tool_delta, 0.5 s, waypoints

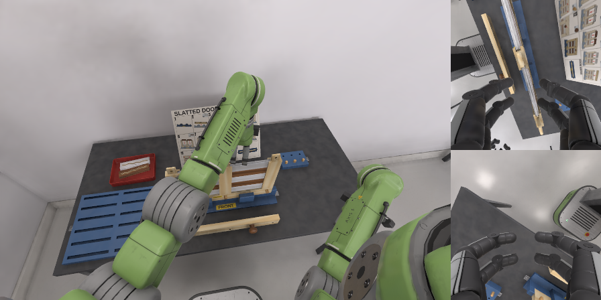R 416 719 257, 11 99 -4, -72 6 -69, 25, tips 18 -20 131, 18 20 131, -18 20 130, -18 -20 131. L 48 562 428, 0 100 1, 14 -1 99, 40, tips 18 28 146, 18 -28 147, -18 -27 147, -18 28 147. Base. Head -9 52. Camera 1638, 0 78 62, 100 0 0

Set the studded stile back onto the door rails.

R500500500500500500499t500500499i500500500m500499500r500500500 L571475496501501538501t500500500i500499500m500500500r500500500 B500500500
